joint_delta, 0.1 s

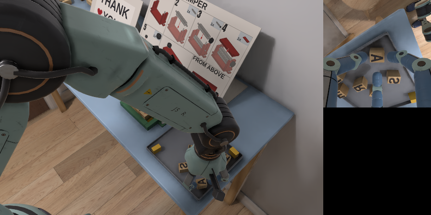R joints 24 24 109 6 39 -146, 406 -185 40, 0 0 -100, -48 88 0, 38, tips 0 -27 147, 23 13 147, -23 14 146. Torso joints 250. Base. Camera 158 -330 687, 40 47 -79, 74 -67 -3

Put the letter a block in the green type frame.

R499509503501487499499t500499500i499500500m500500500 B500500500
